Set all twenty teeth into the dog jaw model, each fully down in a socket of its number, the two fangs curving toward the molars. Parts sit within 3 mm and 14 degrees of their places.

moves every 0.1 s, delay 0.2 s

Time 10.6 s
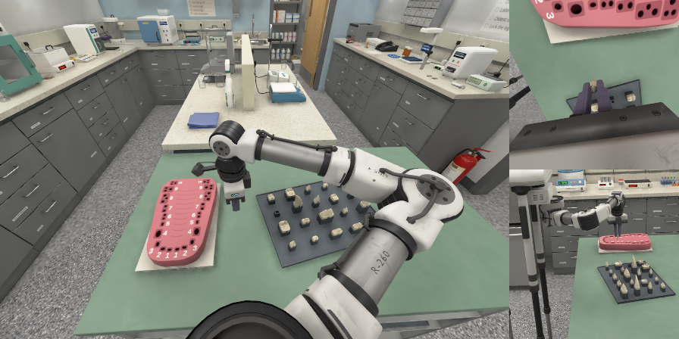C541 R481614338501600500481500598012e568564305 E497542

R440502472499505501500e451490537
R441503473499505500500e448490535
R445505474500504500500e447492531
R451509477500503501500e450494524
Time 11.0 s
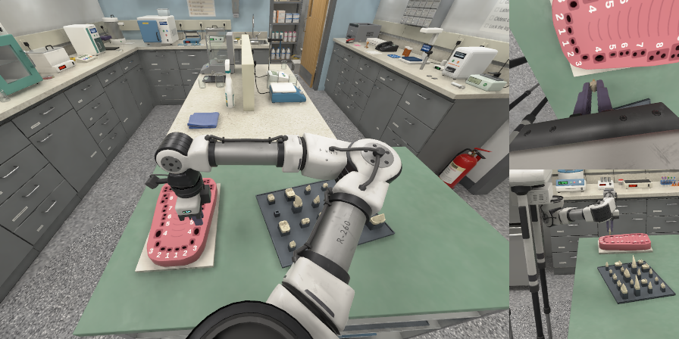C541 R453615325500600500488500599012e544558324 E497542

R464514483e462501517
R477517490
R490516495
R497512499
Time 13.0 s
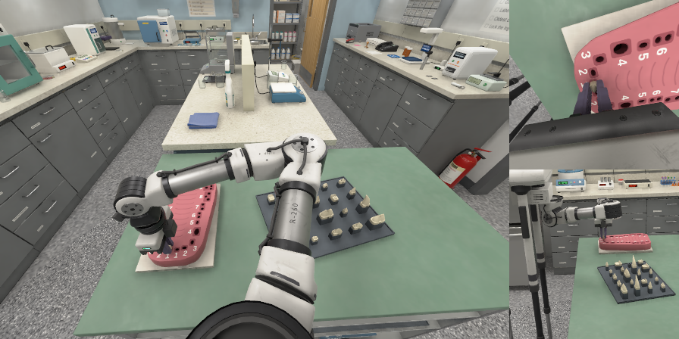C541 R436635317500600501492499600012e524564334 E497542

hold
R500501500500500500510
R500501500500500500508
hold
hold
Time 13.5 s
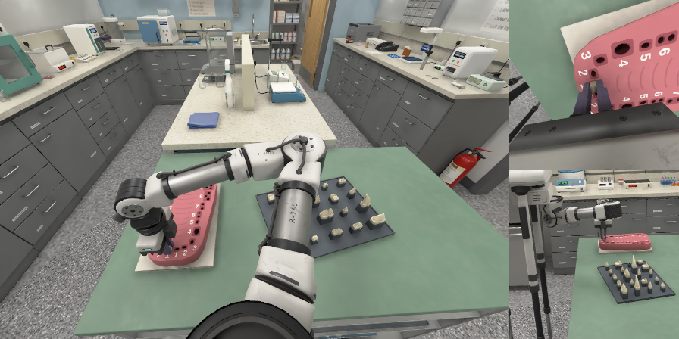C541 R436635317500600502492499600012e524564334 E497542

hold
hold
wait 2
R501490501
R503478501500500500505
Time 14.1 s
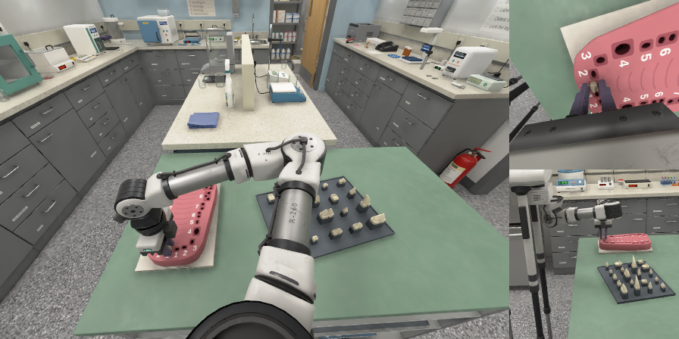C541 R436635316500600501492499600020e524564334 E497542

R512463504500499500500
R523455506e527479485
R539458511500498500500e543483477
R553467514500497500500e555491469
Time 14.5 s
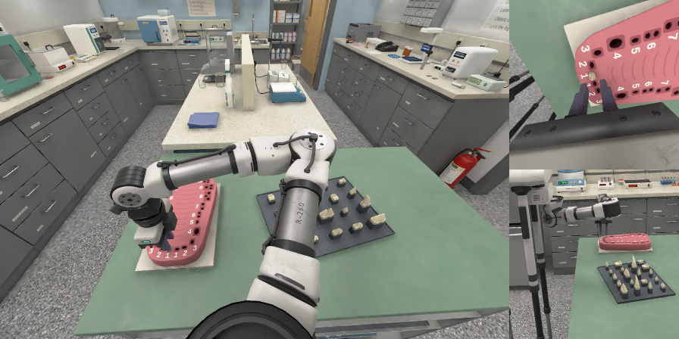C541 R441622318500600501491499600025e531558330 E497542

R562480517499497500500e562502462
R566490517499497499500e560508458
R567497517500497499500e557514454
R567499518500497499500e552514451
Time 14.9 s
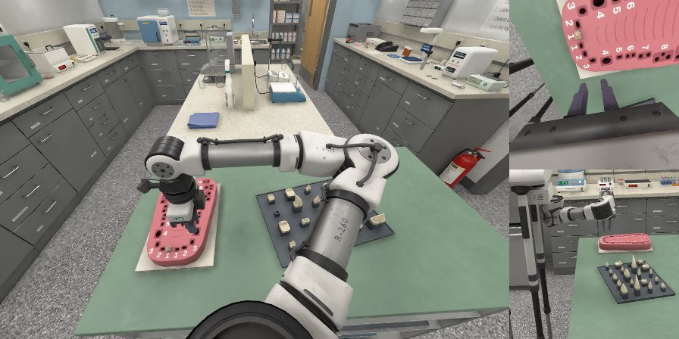C541 R460613324500600501488499599025e548557321 E497542

R567500518500497500500e545516449
R567500518e539516449
R567501518500498499500e534516450
R568501518500497499500e526513453
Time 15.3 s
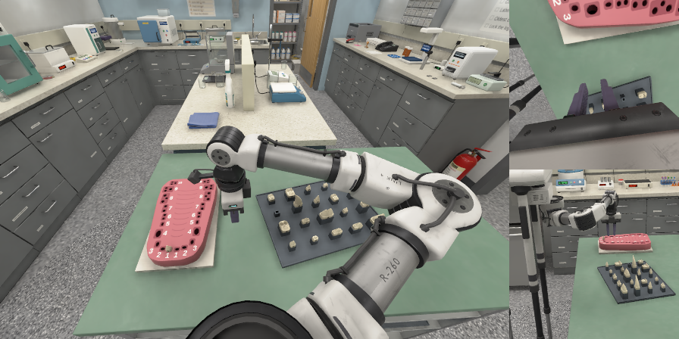C541 R491612332500600501484499599025e574565296 E497542

R567501518500497499500e521513457
R567500518500497499500e516508461
R567500518500497499500e511491463
R568501518500497499500e508488467
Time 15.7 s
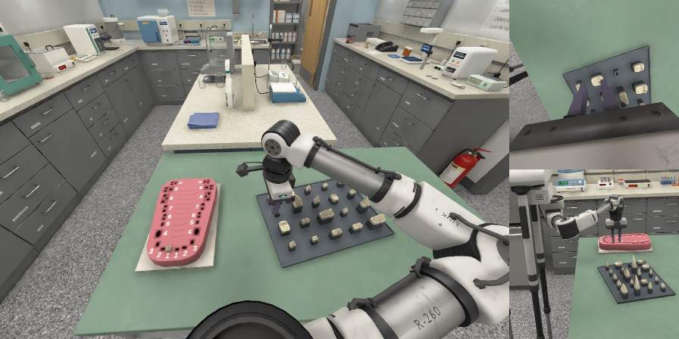C541 R518612340500600500480500598025e583570278 E497542

R568500519e506496475
R567501519501498500500e504504483
R567502519501497499500e503505488
R567503518500497499500e502506493
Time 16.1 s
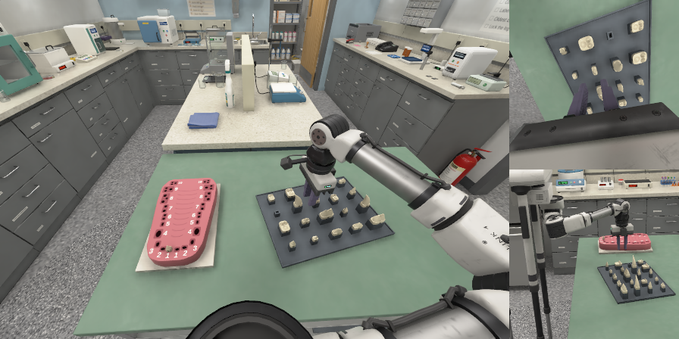C541 R542612347500600500477500597025e586567269 E497542

R564506517500497499500e501506498
R559509516e500505503
R544514513e500507503
R528518509e500509503
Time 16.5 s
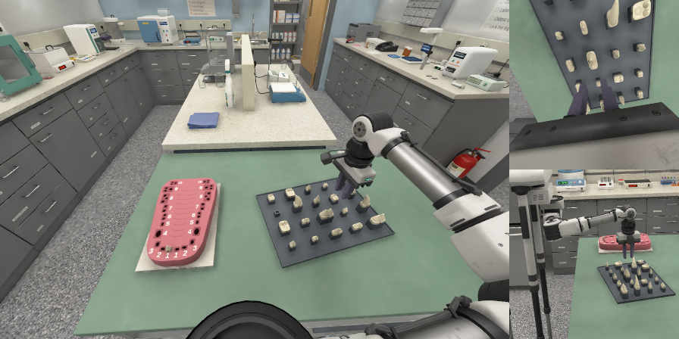C541 R572614355500600500472500596025e587570266 E497542

R512518505e500507503
R504513502e500505502
R500507501
hold
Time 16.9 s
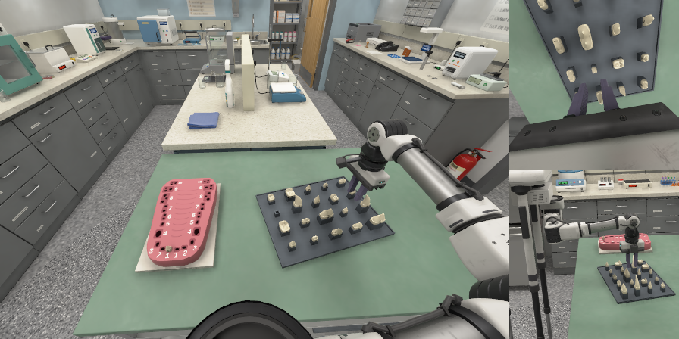C541 R579620357501600500472500596025e587572267 E497542

hold
R499500500
R500502500
R500510500500499500500
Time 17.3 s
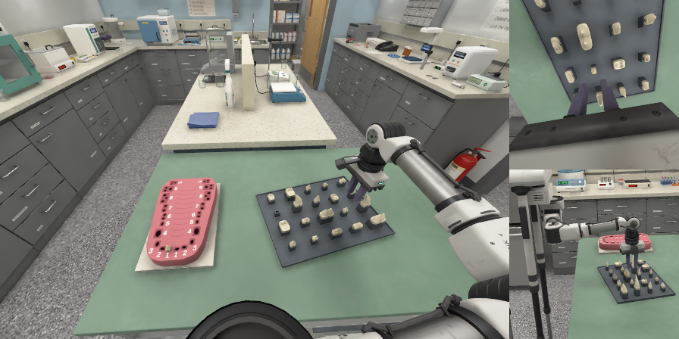C541 R579621358501600500472500596025e587573267 E497542

R500519500
R499528501
R500533501500500501500
R500534500e500516499
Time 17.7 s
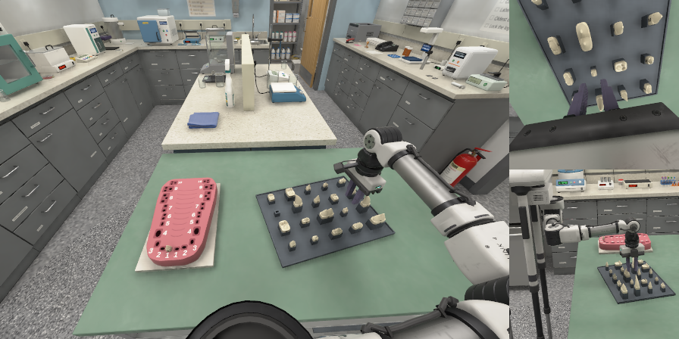C541 R579626358501600501471500596025e587575267 E497542

R500531500e500512498
R499523500
R500515500
hold
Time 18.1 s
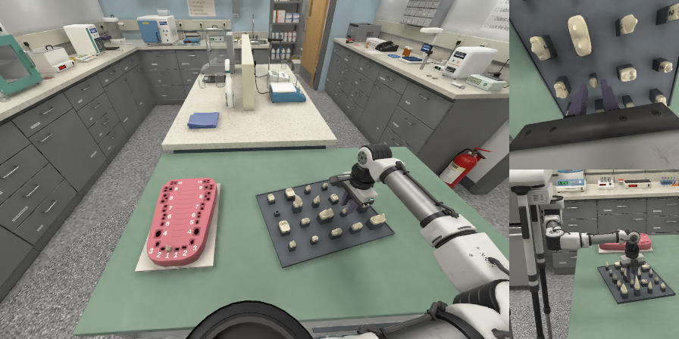C541 R579639358500600500471500596025e587581267 E497542

R500502500
hold
R500500500500500500475
R500500500
hold
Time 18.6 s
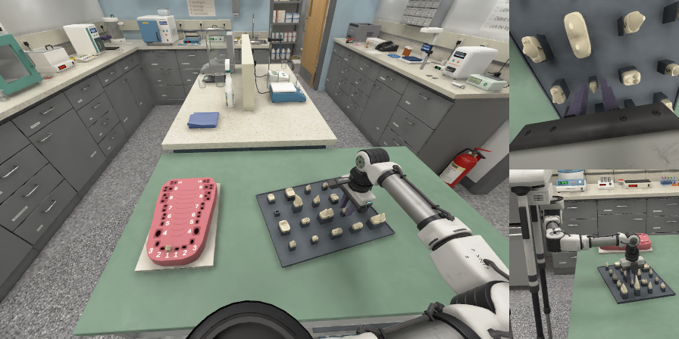C541 R579642358500600501472500596025e587583267 E497542

hold
hold
hold
hold
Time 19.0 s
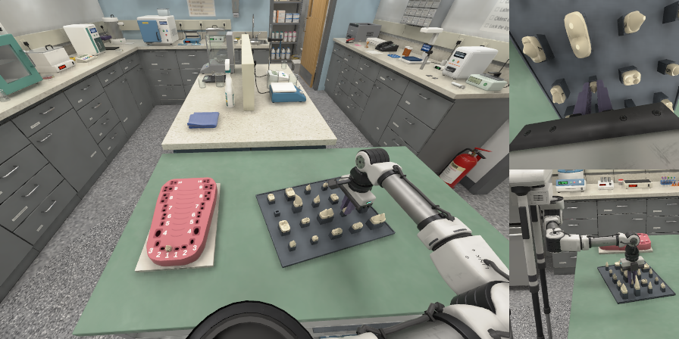C541 R579642358500600500472500596012e587583267 E497542

hold
R500490500
R500478500
R498463500
R493455498
R476456494e500476499
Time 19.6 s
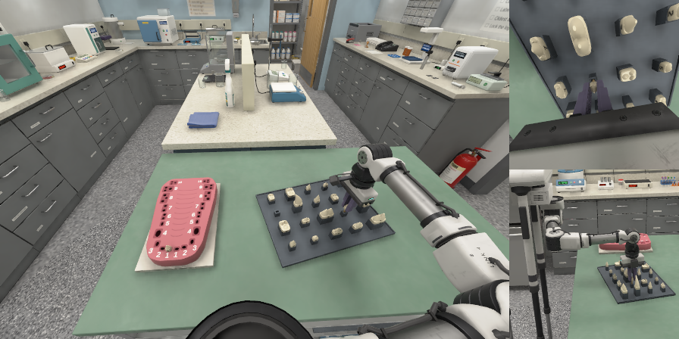C541 R579634358500600501472499596012e587580267 E497542

R458464488500501500500e500478497
R444476484500503500500e500486497
R436487482e499493502
R433494481499503501500e498495507
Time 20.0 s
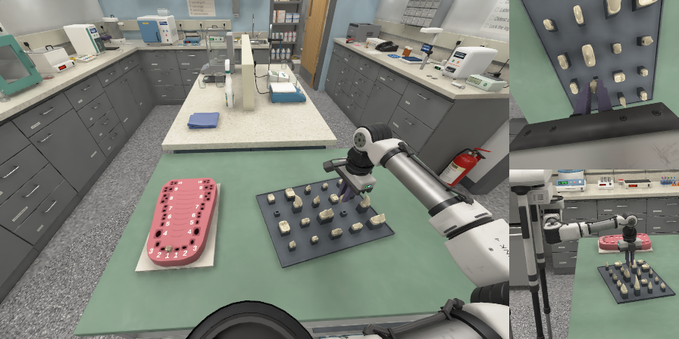C541 R564619353501600501473499596012e587573265 E497542

R432498481499503501500e498496510
R432500481499503501500e496496517
R431500481500503501500e495496521
R431500481500503501500e491495529
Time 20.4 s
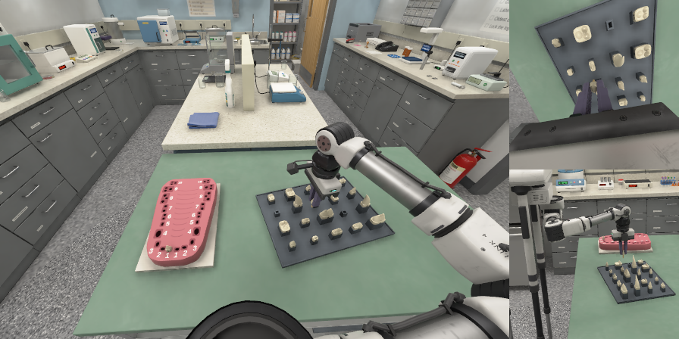C541 R540617346501600501477499597012e587571267 E497542

R431501481500503501500e489492533
R432501481499503501500
R432500481499503501500
R432500482500503501500e474489549
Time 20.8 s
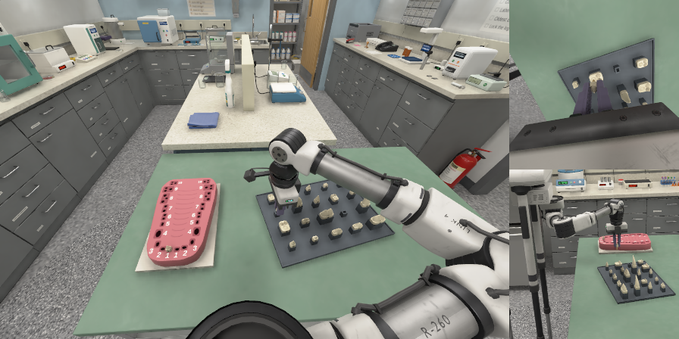C541 R509618337501600501481499598012e582567282 E497542

R432500482500503500500e467486553
R432501481500503500500e461486554
R432501481500503501500e455487553
R433501482500503501500e447489552
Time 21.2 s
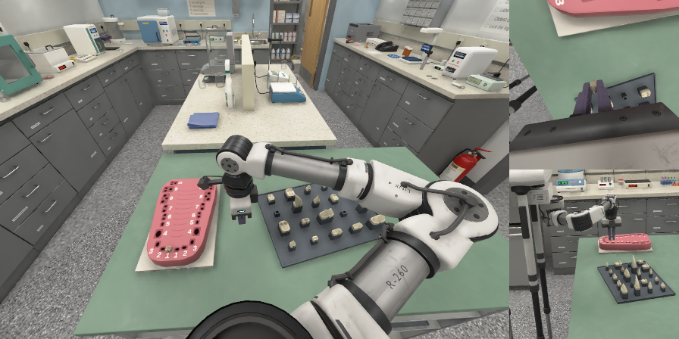C541 R482617329501600501486499599012e569562303 E497542

R433502482500503501500e442489549
R435505483500503501500e438493544
R441509484e440495536
R455514488500501501500e453499525
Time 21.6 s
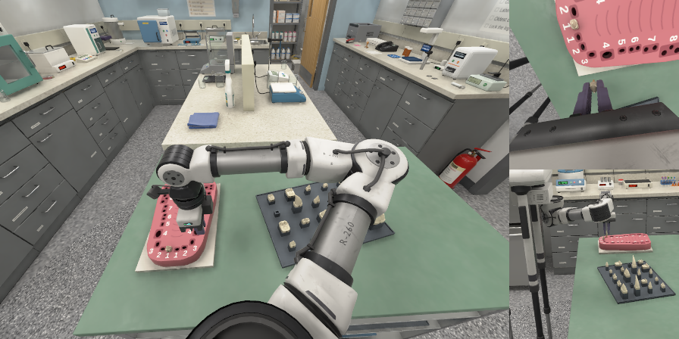C541 R455619321501600501490499599012e545557323 E497542

R471517492500501501500e469505516
R486516497e485508508
R495513499e494508504
R500508500e499504501
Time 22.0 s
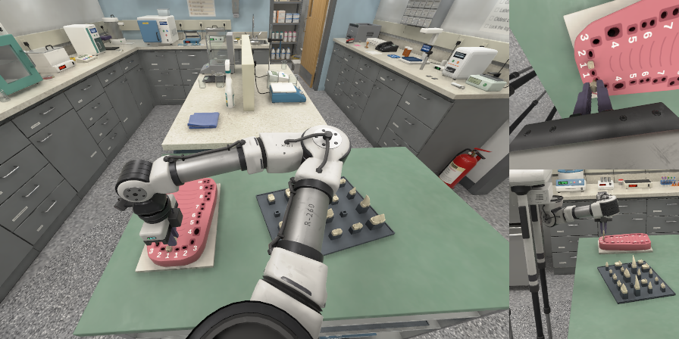C541 R441625317500600501491499600012e531558330 E497542

hold
hold
hold
R501507501499500499500
R501514501
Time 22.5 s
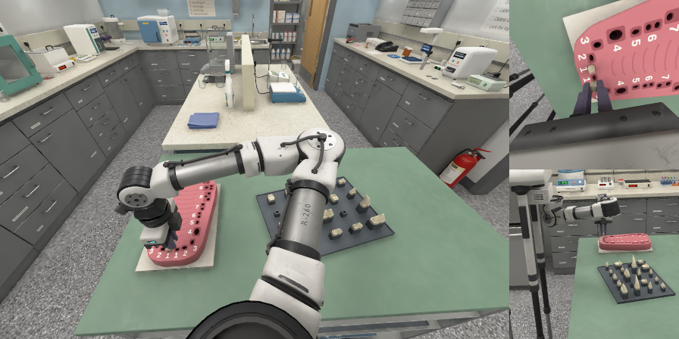C541 R441627317500600501491499600012e531559331 E497542

R500517500
R500515500
R500514499
R500512500
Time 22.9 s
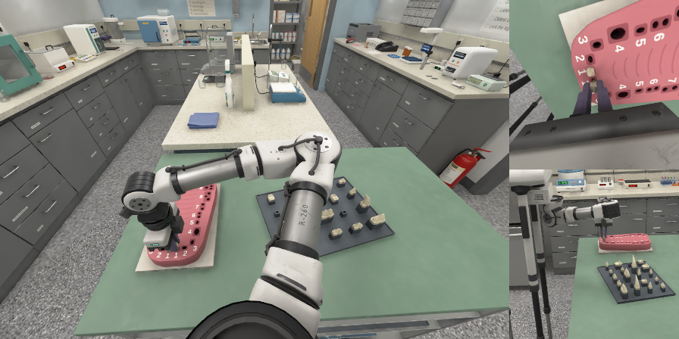C541 R441632317501600500491500600012e530562331 E497542

R500507500
hold
hold
R500502500500500500510
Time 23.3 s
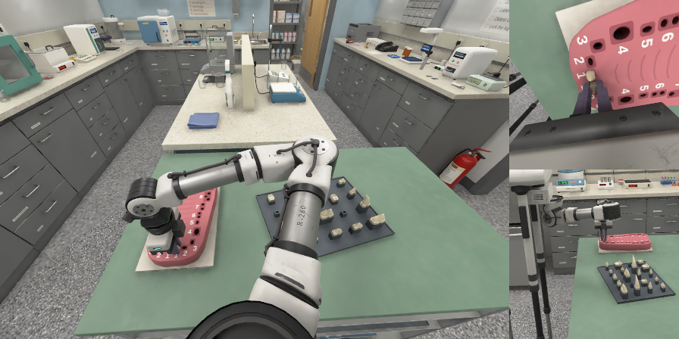C541 R441636317501600501491499600012e530564332 E497542

R500502500500500500508
hold
hold
hold
hold
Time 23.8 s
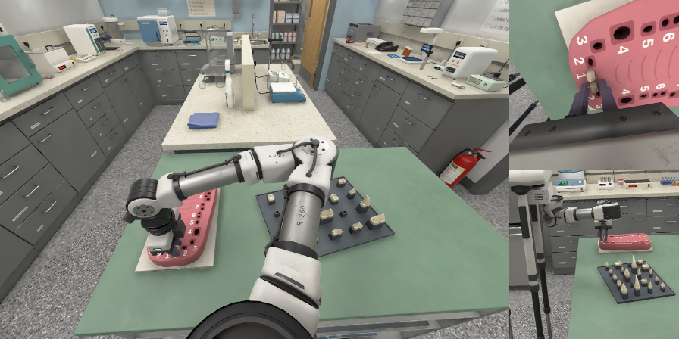C541 R441636317501600501491499600022e530565332 E497542

hold
hold
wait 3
R500490500e501491498
R502479501
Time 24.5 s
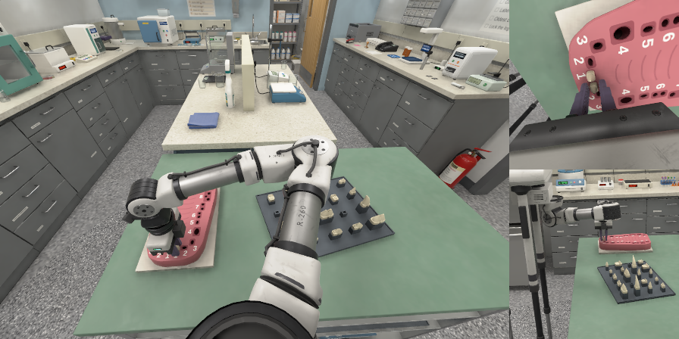C541 R441636317501600501491499600020e530565332 E497542

R508469505
R517467510500500500506
R533472520500499500500
R547479528500498500500e548497472
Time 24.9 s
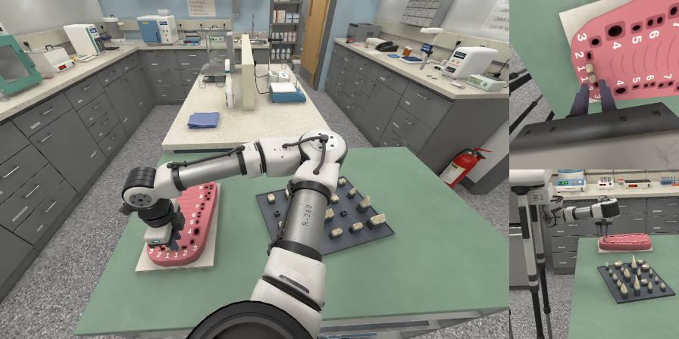C541 R443627318501600501491499600020e532560331 E497542

R555488533500497500500e554501466
R558494533500496500500e549505464
R558498534500496500500e544509464
R558499534500497499500e537508466
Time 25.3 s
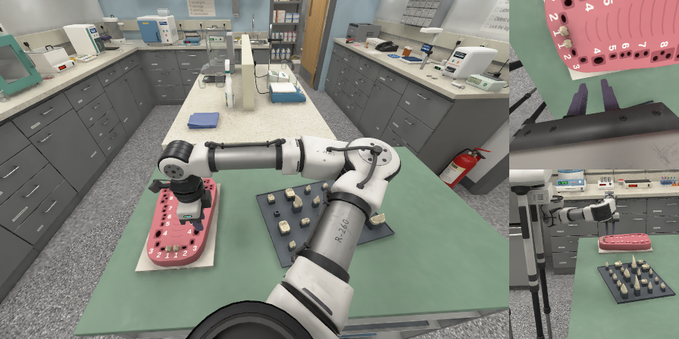C541 R465619332500600501487499599026e555559317 E497542

R558500534500497499500e532510468
R559501534500497499500e527509470
R559501535500497500500e523509472
R558501535500497500500e518507476
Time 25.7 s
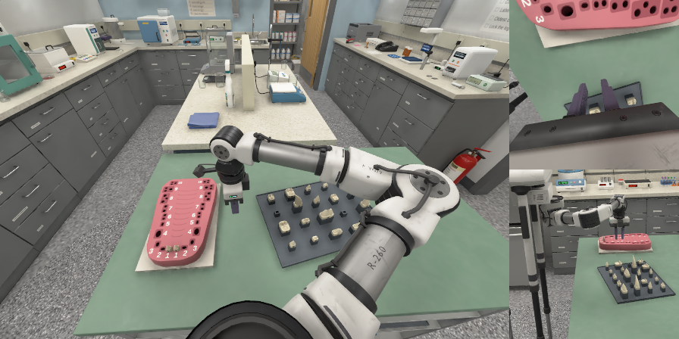C541 R489619346500600500483500598026e569564303 E497542

R558500534501497499500e513506481
R558500534501497499500e509504486
R558500535501497499500e507503489
R559501535500497500500e505503492
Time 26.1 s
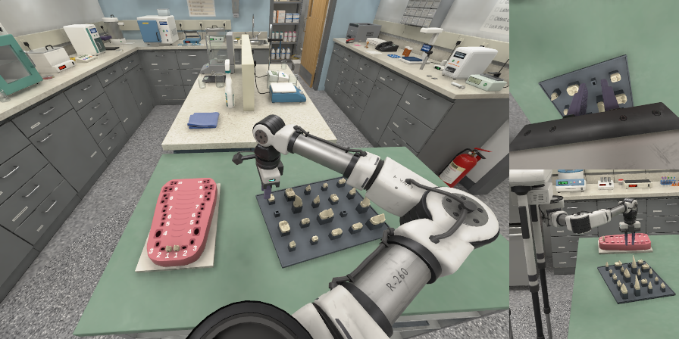C541 R510619359501600500479500598026e574566296 E497542

R559502535500497500500e502503497
R558504534500497499500
R554509533501497499500
R548514529501497499500
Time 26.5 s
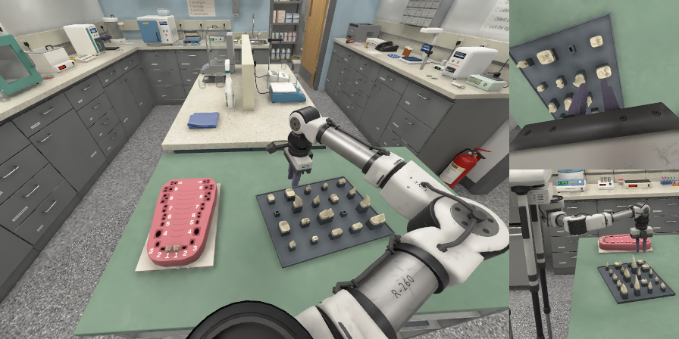C541 R536619375500600499474501597026e576568293 E497542

R533521521e497509506
R517524512
R505520505
R501514502
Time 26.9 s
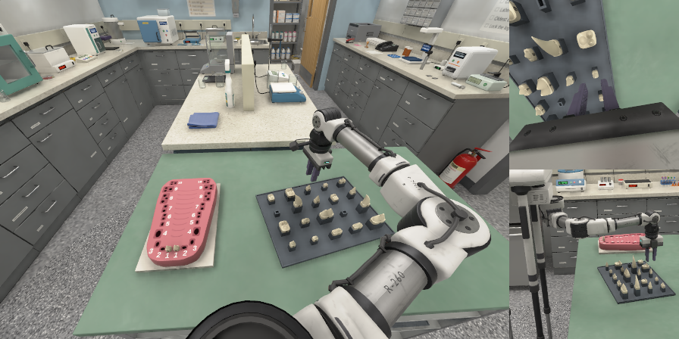C541 R550626383500600500472500596026e575571296 E497542

R500507501
hold
R499500500
hold
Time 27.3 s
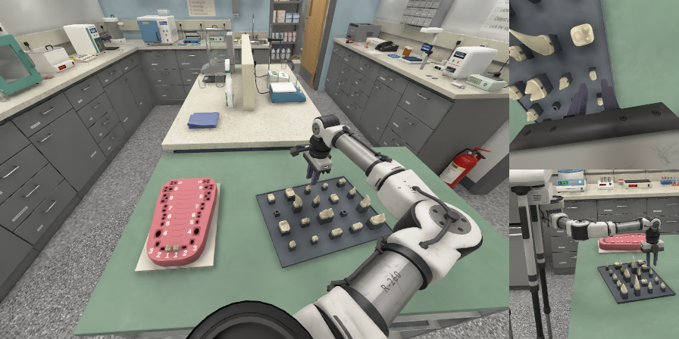C541 R551630384501600500472500596026e575574296 E497542

R499501500
R499508499
R498515498
R498521499
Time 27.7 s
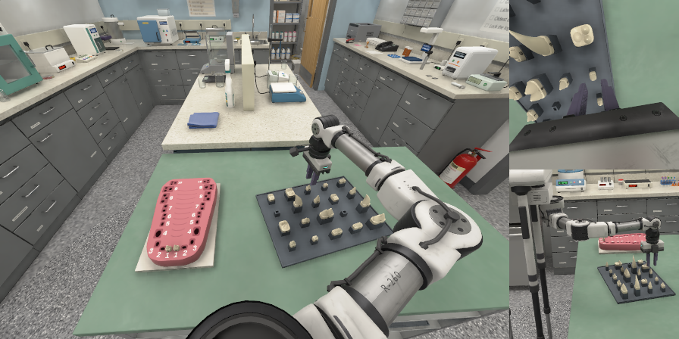C541 R551632384501600500472500596026e575575296 E497542

R498523500
R499519500
R500512499e502504500
R500505500e502498499
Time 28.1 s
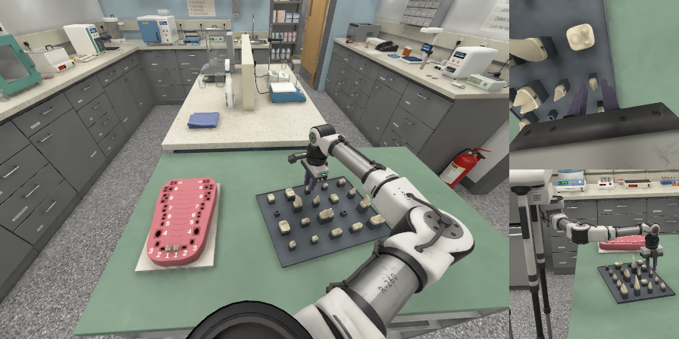C541 R550640384501600500472500596026e575580296 E497542

Re500499500
hold
R500499500500500501474
hold
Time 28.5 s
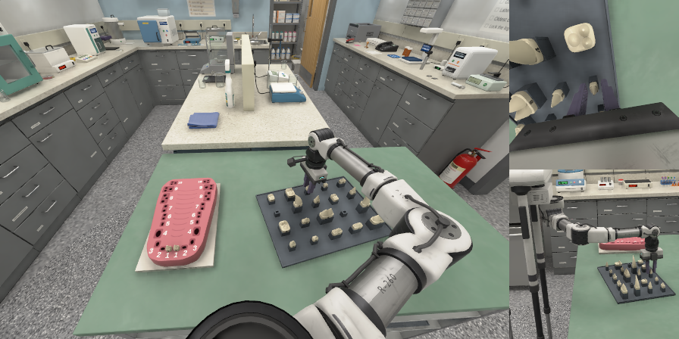C541 R550641384501600500472500596026e575579296 E497542

hold
hold
hold
hold
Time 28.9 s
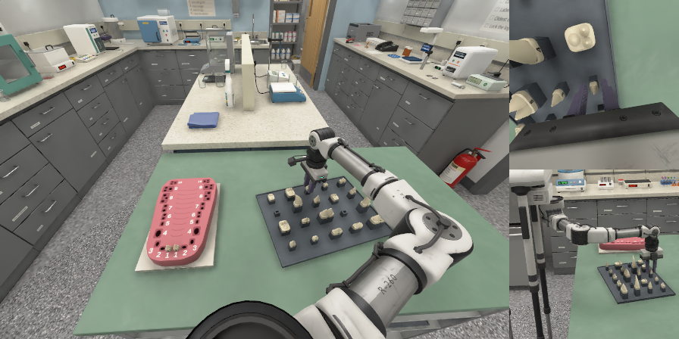C541 R550641384500600500472500596021e575579296 E497542

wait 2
R500491500
R500479500
R499462499e500481500
R495451498e499473500
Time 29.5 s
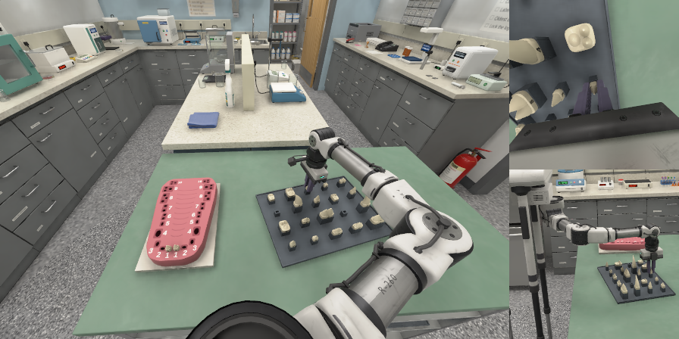C541 R550640384500600500472500596013e575579296 E497542

R483447491500501500500e500469496
R469451483500502500500
R455462477500503500500
R447475472e499486498
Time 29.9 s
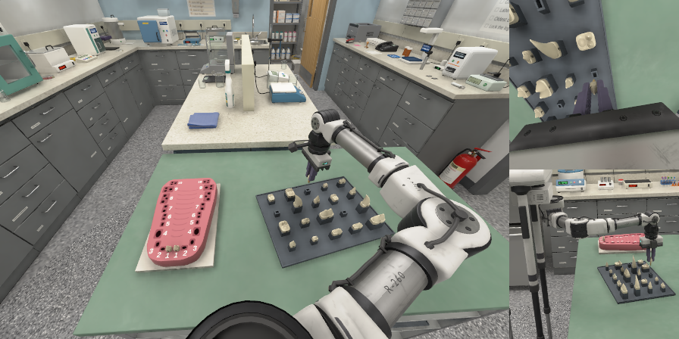C541 R547623382500600501472499596013e576570295 E497542

R442488469499503500500e498489500
R440495468499503500500e496492504
R439499468499503501500e494494508
R439500468500503501500e491493512
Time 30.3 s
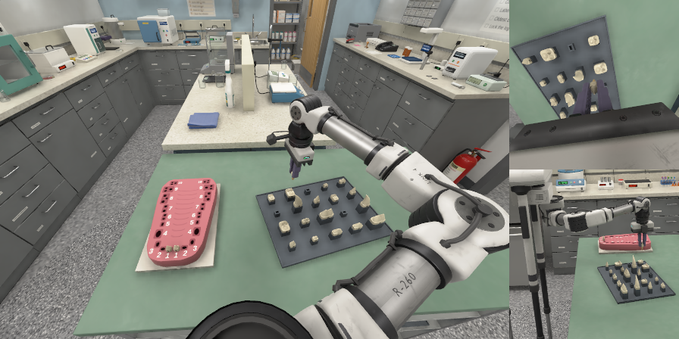C541 R528611371501600501476499597013e575563294 E497542

R439500468500503501500e488493516
R439500468500503501500e485494520
R439500468499503501500e481493524
R439501468499503500500e476491528
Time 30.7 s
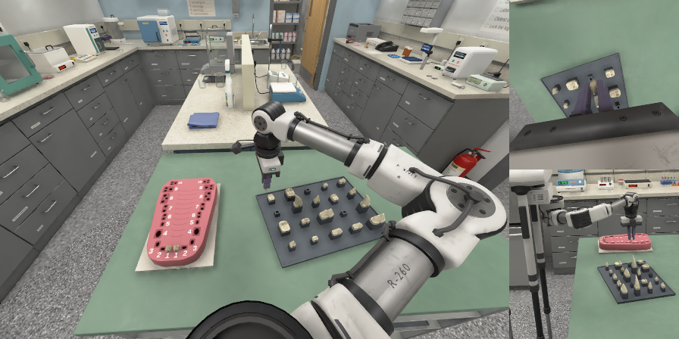C541 R503611358501600501480499598013e572560298 E497542

R439501468500503500500e471490530
R439500468500503500500e467489531
R440500468500503501500e462488531
R440500469e457489532
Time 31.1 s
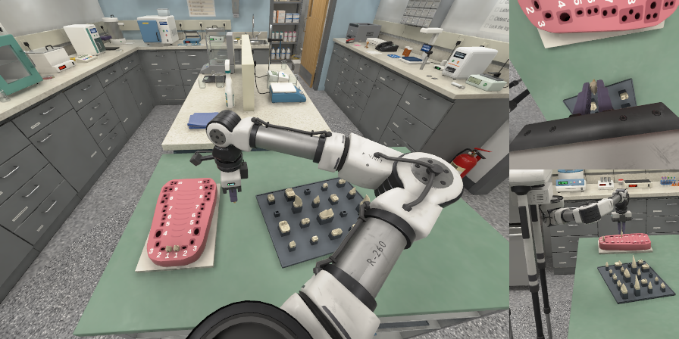C541 R479611344501600501484499599013e562556309 E497542

R440501469500503501500e452489531
R440502469e447489529
R443505469499503500500e445491526
R447509472e446496523
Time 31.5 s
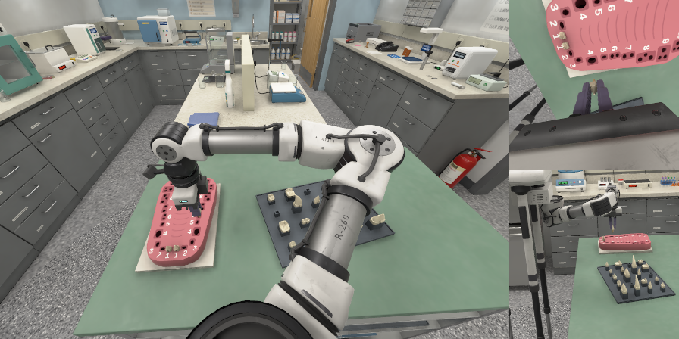C541 R451611329501600502489498599013e539550324 E497542

R460514479e457501517
R473519486500501501500e470505511
R487525493e485508507
R496527498e493511505
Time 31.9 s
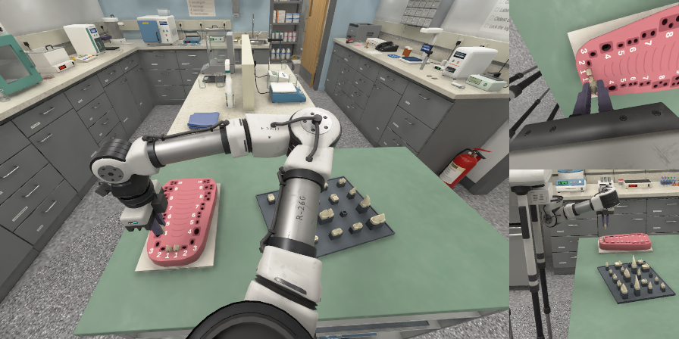C541 R432615318501600501491499600013e521549331 E497542

R500523500e498511504
R500515500
R500507500
hold
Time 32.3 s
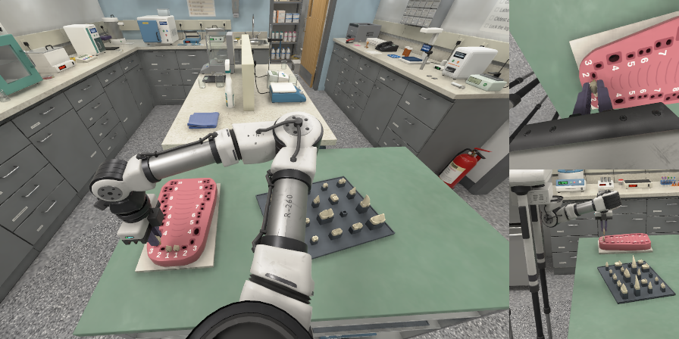C541 R430624317500600501492499600013e519552333 E497542

hold
R501507499
R501514499
R500518499
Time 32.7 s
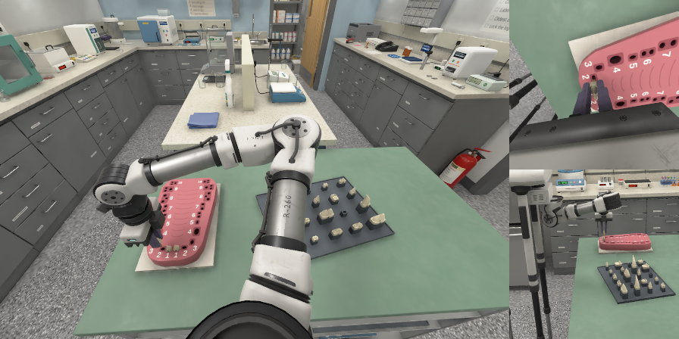C541 R430626317500600501492499600013e519553333 E497542

R500516500
R500515500
R500513500
R500508500
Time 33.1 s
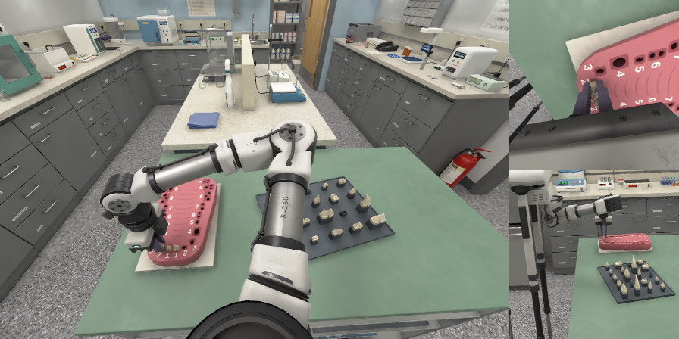C541 R430634317500600501492499600013e518558334 E497542

hold
hold
R500502500500500500510
R500502500500500500508
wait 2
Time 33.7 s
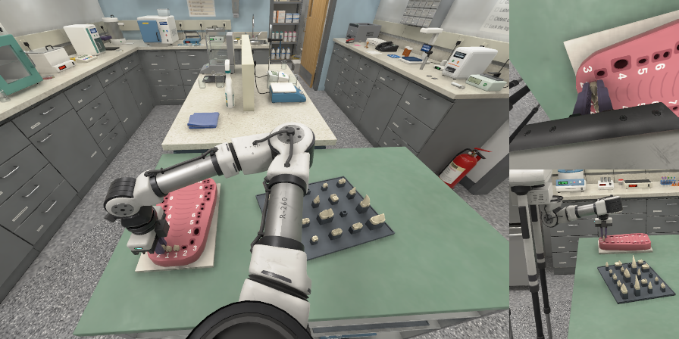C541 R430635317500600501492499600013e518559335 E497542

R500501500
hold
hold
R500500500
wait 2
R500490500
R501481500e503487496
